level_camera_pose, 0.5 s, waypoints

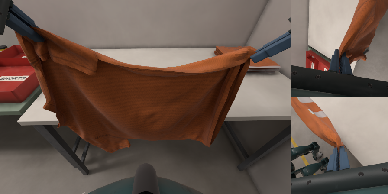R 276 140 302, -54 79 29, 47 0 88, 4. L -241 90 304, 5 79 61, 0 61 -79, 4. Base. Head 0 42. Camera 1244, 0 67 74, 100 0 0
R569535325446579529547500588004 L440523326505579561500561421004 B500500500 E500500

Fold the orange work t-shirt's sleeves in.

R569537327446579529548500588003 L440525328505580560500560420003 E500502
